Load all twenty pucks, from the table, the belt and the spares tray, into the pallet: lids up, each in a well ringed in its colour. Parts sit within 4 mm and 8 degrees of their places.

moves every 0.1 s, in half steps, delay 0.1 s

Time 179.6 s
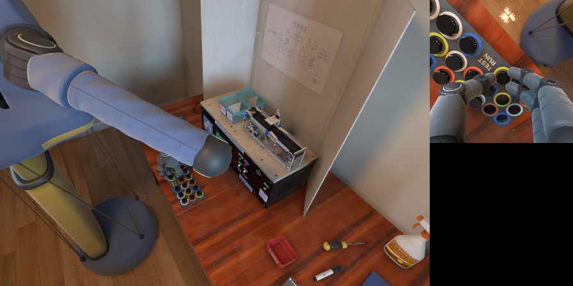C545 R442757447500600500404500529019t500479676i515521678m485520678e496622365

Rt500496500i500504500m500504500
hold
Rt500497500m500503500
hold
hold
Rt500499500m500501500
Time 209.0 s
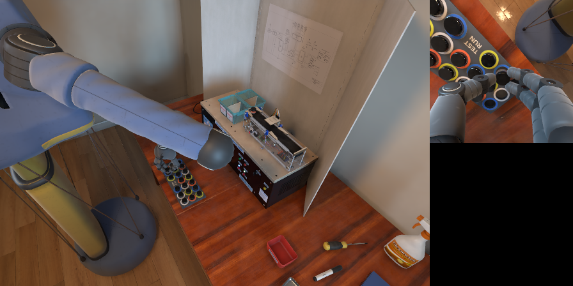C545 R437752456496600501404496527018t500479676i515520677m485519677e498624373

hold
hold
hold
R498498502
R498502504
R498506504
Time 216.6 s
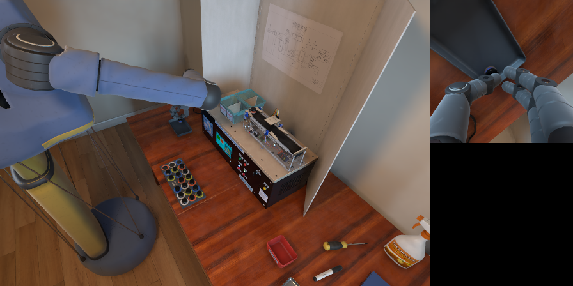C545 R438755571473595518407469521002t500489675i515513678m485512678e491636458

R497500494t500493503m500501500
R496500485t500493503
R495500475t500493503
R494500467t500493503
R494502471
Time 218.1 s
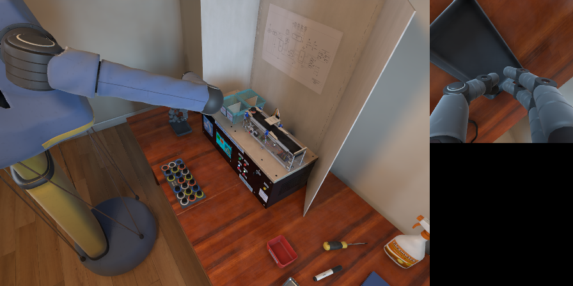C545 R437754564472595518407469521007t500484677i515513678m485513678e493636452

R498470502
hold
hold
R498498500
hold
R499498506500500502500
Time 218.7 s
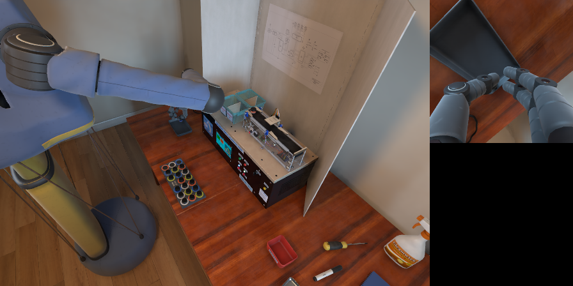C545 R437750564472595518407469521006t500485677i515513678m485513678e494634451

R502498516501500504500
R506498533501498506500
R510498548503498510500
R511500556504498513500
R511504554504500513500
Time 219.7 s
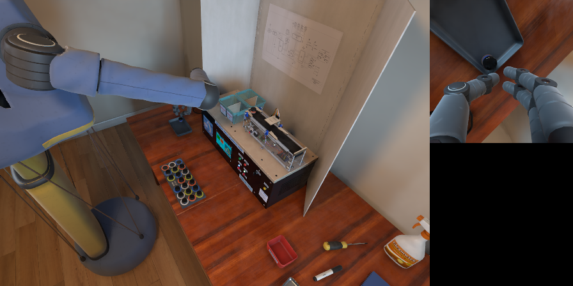C545 R441753579460589520412456518006t500485677i515513678m485513678e489637461

R495506489
R494506485
R494504485
R494502483
R493500479e506498487
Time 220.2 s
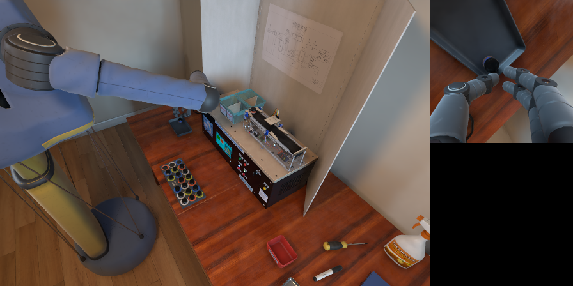C545 R440755576460589520412456518006t500485677i515513678m485513678e489639458

R493500477
R493498477
R493498479
R494496483
R495492491
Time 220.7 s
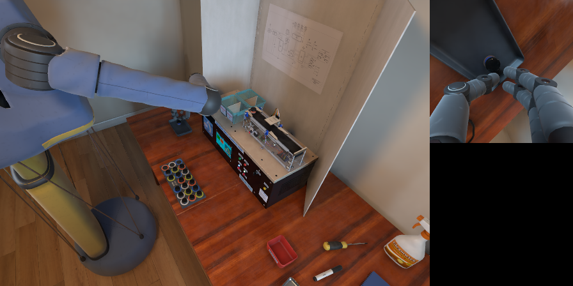C545 R439756570460589520412457518006t500485677i515513678m485513678e491639453

R498488498
R499480504
R499474504
R498478504
hold
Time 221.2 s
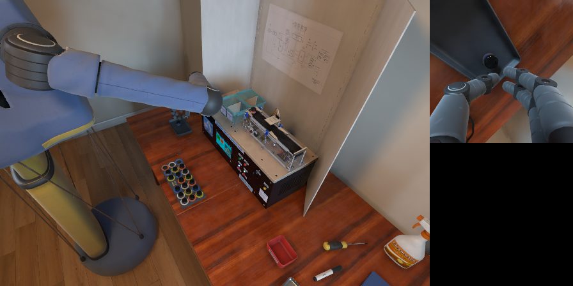C545 R439752570460589521412456518006t500485677i515513678m485513678e492637452

hold
hold
R500492488t500494500i500507500m500506500
R501488480497498494500t500487500i500513500m500513500
R500488482489494476500
R493494489481490457500t500493500
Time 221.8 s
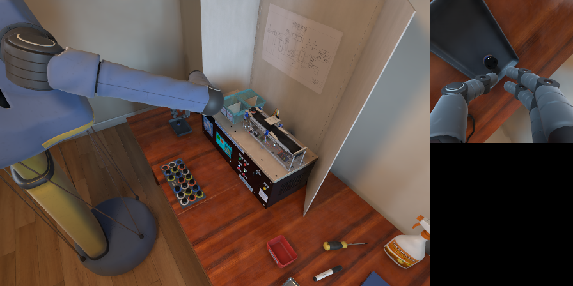C545 R439750567461590519411458518017t500479677i515519678m485519678e493636450

R490496497476488449500
R491498495476488449500e466450625
R497504492482490464500e471468587
R502510486491494479500
R504508486
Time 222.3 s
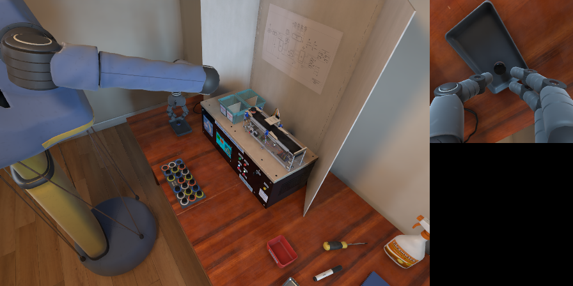C545 R439750565496600502401496513032t500472677i515526678m485526678e489626473

hold
hold
hold
hold
hold
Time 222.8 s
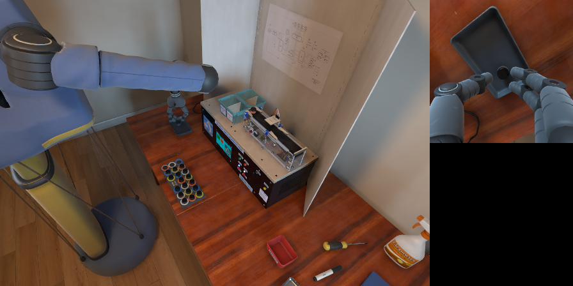C545 R440752563500600500401500512032t500472677i515526678m485526678e488626474

R496512499
R496526501
R496532501
R498528500
R498518500
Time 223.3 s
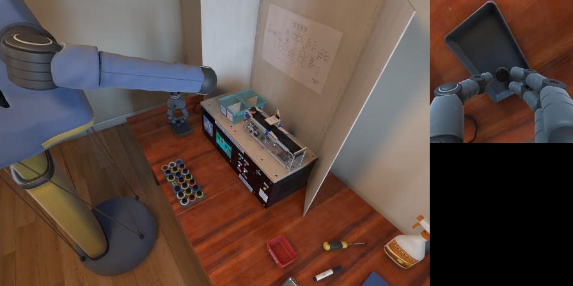C545 R440756563500600500401500512032t500472677i515526678m485526678e486628475

hold
hold
hold
Rt500509500i500491500m500491500
Rt500502499i500498499m500498499
Rt500505499i500495499m500496499
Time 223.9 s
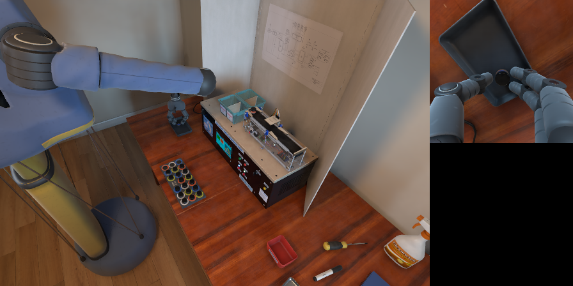C545 R440759563500600500401500512028t500474677i515525678m485525678e486630475

Rt500505500i500494500m500495500
Rt500504500i500496500m500496500
Rt500499500i500499500m500501500
Rt500502499i500498499m500499499
Rt500506497i500496498m500497498
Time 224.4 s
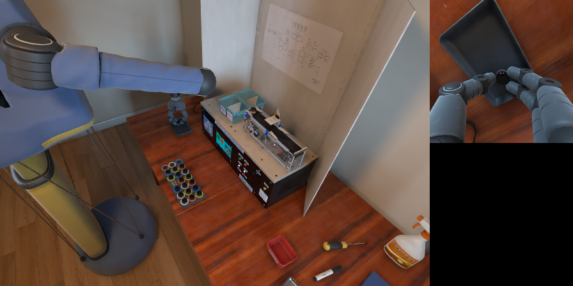C545 R440759563500600500401500512020t500478677i515520679m485521678e486630475

Rt500508497i500495498m500495498
hold
R498488500i500495498m500495499
R498472498
R500456484500502500500
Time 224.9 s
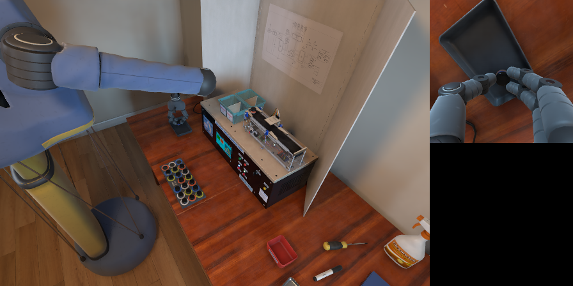C545 R440758563500600500401500512018t500479676i515519678m485520677e486630475

R501444458500504500500
R505450428500504500500e540472442
R508470406498506500500e541480427
R509490396498506500500
R510498392498506500500
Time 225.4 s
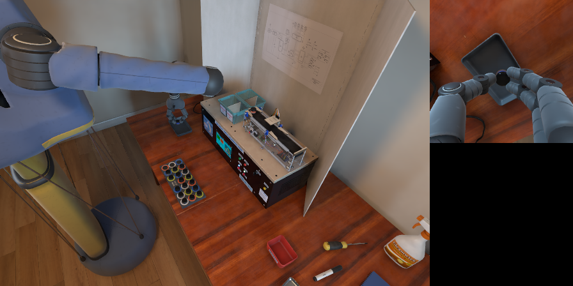C545 R441747550500600501401500515018t500479676i515519678m485520678e494623463

R509498394498506502500
R509498394498506502500
R509498394498504500500e524494404
R509500394498504500500e522490404
R509500394500506500500e519490398
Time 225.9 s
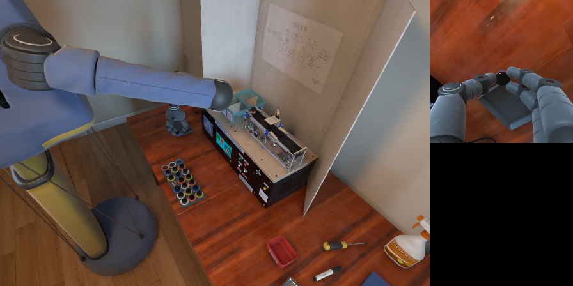C545 R444747522500600500402500520018t500479676i515519677m485520678e502623438

R509500394500506500500
R509498394498506500500
R509498394498506502500
R509502396498506502500
R509508400500506500500e498488391
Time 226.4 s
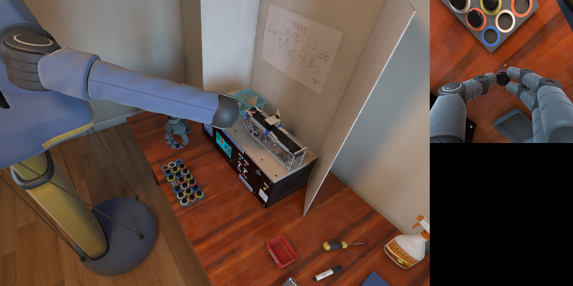C545 R447747493500600500403500526018t500479676i515519677m485520678e505621411

R506516420
R504524452
R501522480498500500500
R499512496
hold
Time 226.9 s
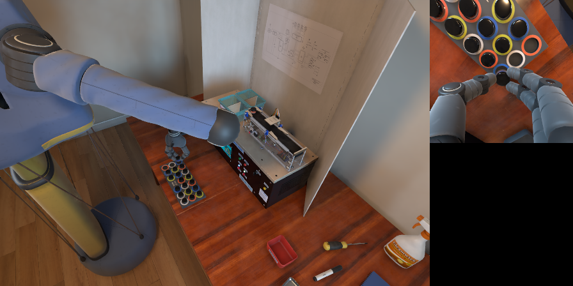C545 R449752476500600500404500528018t500479676i515519677m485520678e503621394

hold
hold
R498496500
hold
R498496502
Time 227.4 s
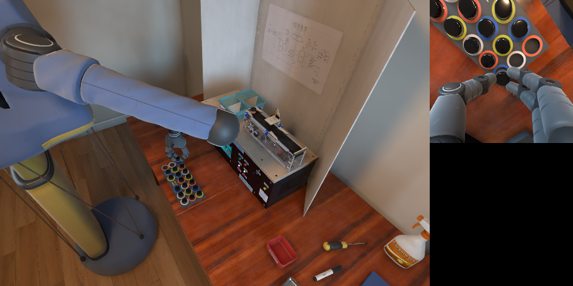C545 R449753476500600500404500528018t500479676i515519677m485520678e503621394

R498496502
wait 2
R498500500
R498504500
R498506500
R498508500
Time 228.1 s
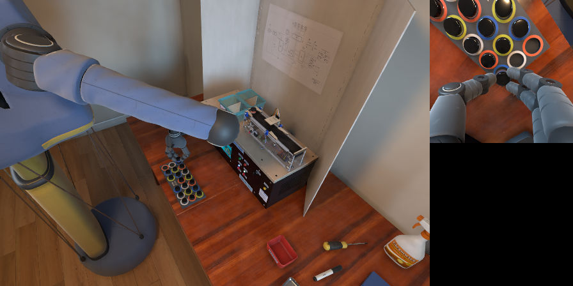C545 R449753476500600500404500528018t500479676i515519677m485520678e503622394

R498510500
R496510499
R496510499
R496508499
R498508500
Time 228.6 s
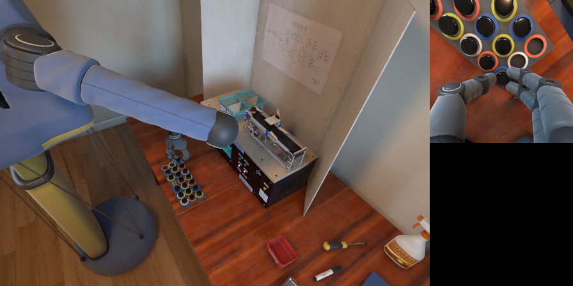C545 R449756476500600500404500528018t500479676i515519677m485520678e503623394

R498506502
hold
R498498500
hold
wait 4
R498498502t500505499i500497500
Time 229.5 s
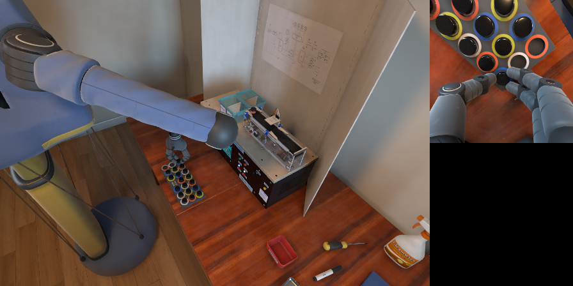C545 R449757476500600500404500528018t500479676i515519677m485520678e502624393

Rt500502500i500499500m500499500
Rt500499500i500501500m500501500
Rt500498500i500502500m500502500
Rt500497500i500503500m500503500
Rt500497500i500504500m500504500
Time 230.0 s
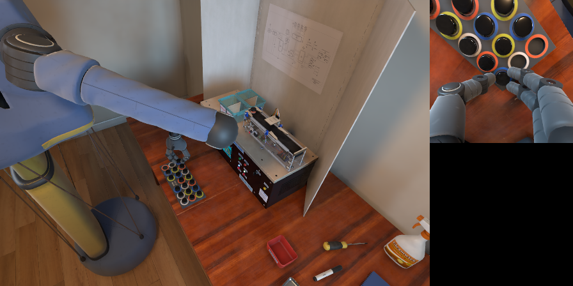C545 R449757476500600500404500528021t500477676i515521678m485521678e502624394

Rt500497500
Rt500497500i500503500m500503500
hold
R498496500m500502500
R498494500
R498478502i500501500
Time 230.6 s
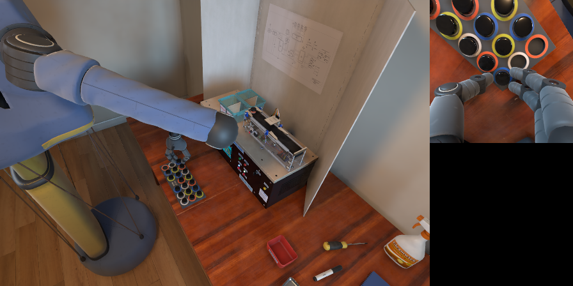C545 R449757476500600500404500528029t500474676i515524678m485526678e502624394

R497462510
R499444536
R502440563500498498500i500501500
R505448589502496498500t500499500
R505464605502496498500e509486590
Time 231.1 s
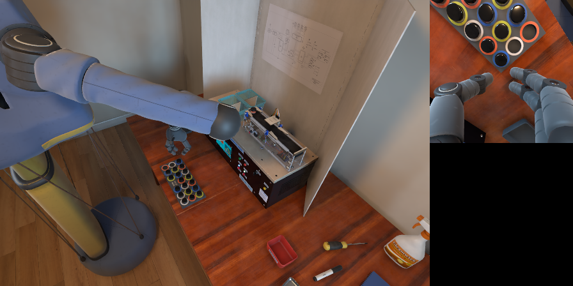C545 R450746485501600501404500527030t500473676i515525678m485526678e505620399

R506472612502498496500e506488599
R506474612502496496500
R507474608
R505474607502498498500
R505476607502498496500
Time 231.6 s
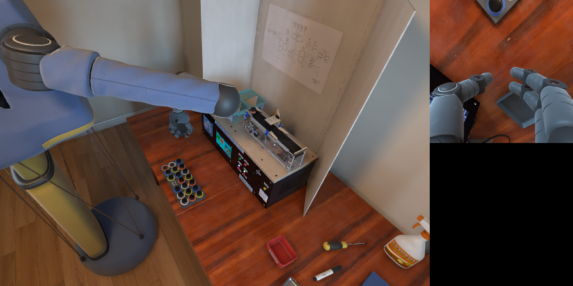C545 R453739514502600503403502525031t500473676i515526678m485526678e506617424

R506474610502496496500e489486587
R506474610502496496500e487480589
R509476608502496496500e488454595
R515480609504498497500e486452591
R523486606504498497500
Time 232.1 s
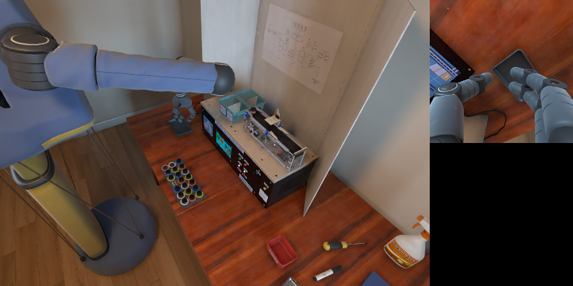C545 R455734543505600504402504522031t500473676i515526678m485526678e502611449

R536500599502496496500
R551508595502496496500
R561516588504498497500
R566522583504498497500e478508546
R570524583504496497500e474514549
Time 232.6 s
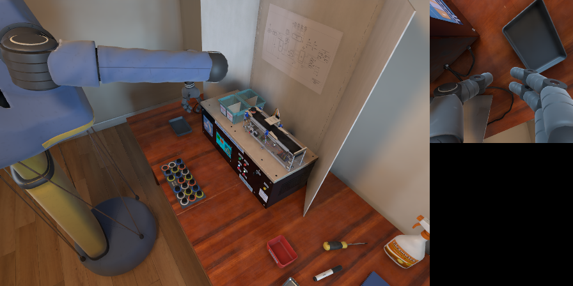C545 R468736568506600506402505520031t500473676i515526678m485526678e497609467

R571524579505496495500e472524543
R580526567
R589526548
R593522530
R589522513
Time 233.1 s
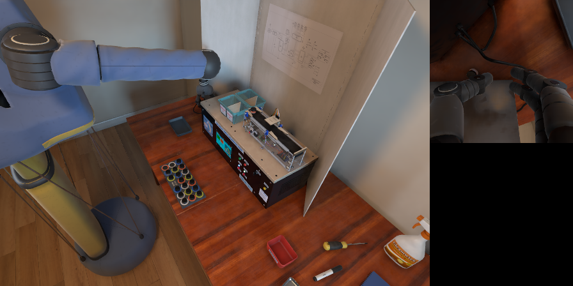C545 R489743586508599508402506518031t500473676i515526678m485526678e490613479

R580524506
R564528502
R542532499
R521534497
R506522499
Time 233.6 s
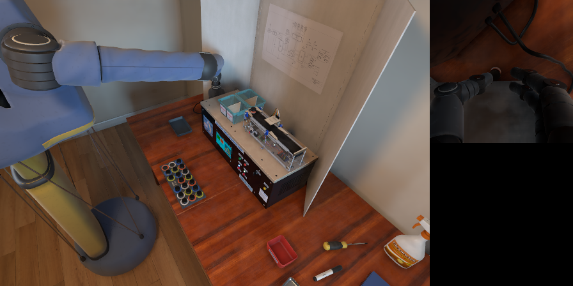C545 R506751588508599508402506518031t500473676i515526678m485526678e487616483

hold
hold
hold
hold
hold
R504500502
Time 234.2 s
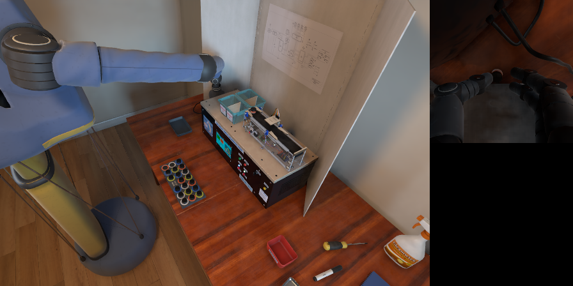C545 R507753587508599509402507518031t500473676i515526678m485526678e486618483

R511506505
R515518506
R511528505
R506526501
R500518500
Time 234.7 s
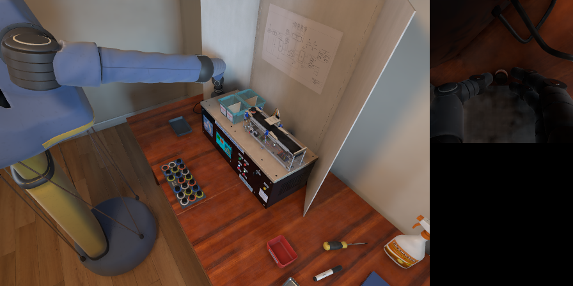C545 R510758589508599509402506518031t500473676i515526678m485526678e483621486

R498508500
hold
hold
hold
Rt500507500i500493500m500493500
Rt500511500i500489500m500489500
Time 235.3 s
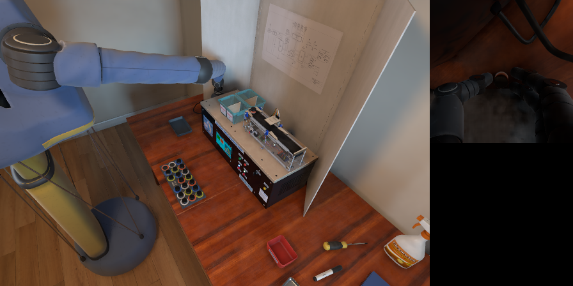C545 R511760589508599509402507518031t500473676i515526678m485526678e482623486

Rt500507500i500493500m500493500
Rt500500499i500501499m500499499
Rt500502498i500502499m500497498
R498498500t500505497i500500499m500495497
R498490500m500495498
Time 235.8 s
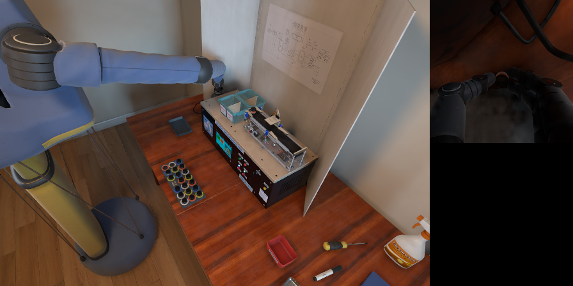C545 R511760589508599509402507518022t500477676i515520677m485523678e482623486

R496476499t500506498i500497499m500494498
R492462499
R484452498t500505499i500498500m500493498
R474450499e513472494
R468452498e511474493
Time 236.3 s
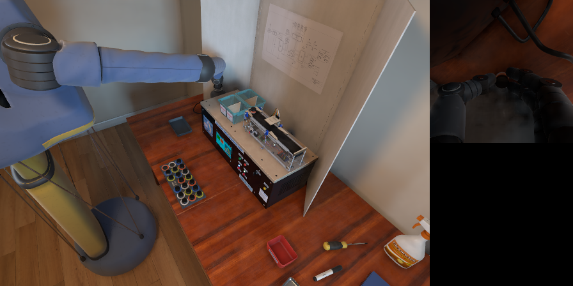C545 R509753589509599509402507518018t500479675i515517676m485523678e485619484

R460452499i500499500e511474493
R452454496
R440452492
R429452489
R412464477
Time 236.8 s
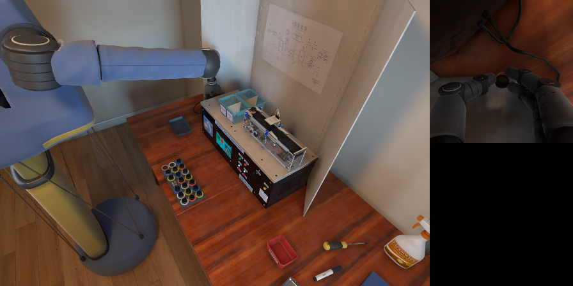C545 R499741587509599509402507518018t500479676i515516676m485523678e490611480

R404484462
R400500447
R403514435500498502500e512516465
R411520426498496502500
R413524423
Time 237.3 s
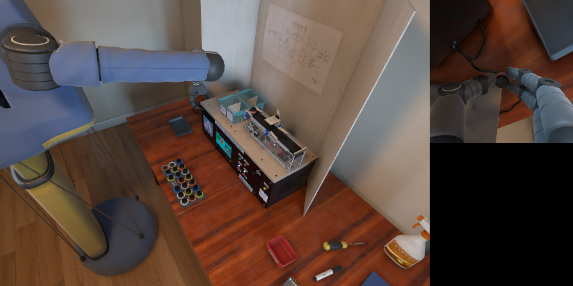C545 R475738576509599510402507517018t500479676i515516676m485523678e494612471

R418524417498496504500
R426520416498496504500
R439518406498496502500e517514448
R452512399498496502500
R465508391498496502500
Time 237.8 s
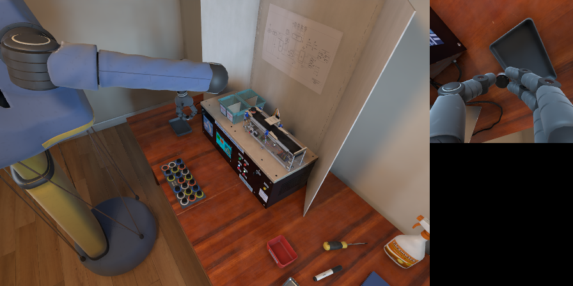C545 R455744554508599509401507514018t500479676i515516676m485523678e498617459

R476504388498496504500
R480502387496496503500
R480502387496496501500e518500418
R480502387498496502500e517496413
R480502387498496502500
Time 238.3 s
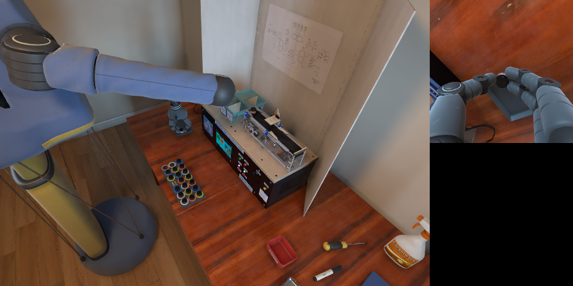C545 R448746525506600508401505510018t500479676i515516676m485523678e503618438

R480502385498496502500
R480502385498496502500
R480502385496496501500
R480502389e502494405
R480504389498496502500e497492399
